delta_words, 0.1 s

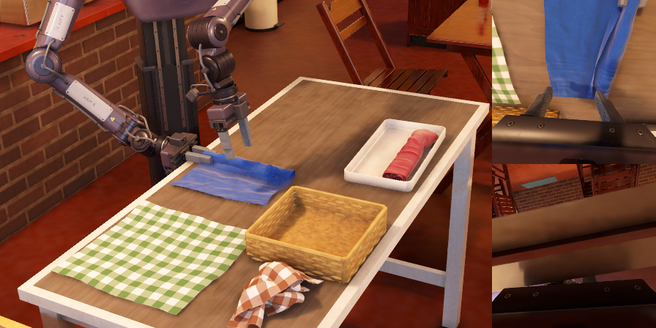R -143 888 1804, 87 0 -50, 49 -11 86, 18. L -62 797 1662, 18 98 -11, 50 0 87, 72. Base. Camera 905, -3 45 89, 100 6 0

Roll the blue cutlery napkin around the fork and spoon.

R left 1 up 3 near 1 tipaway 7 tipright 4 close 8 L right 0 tipaway 0
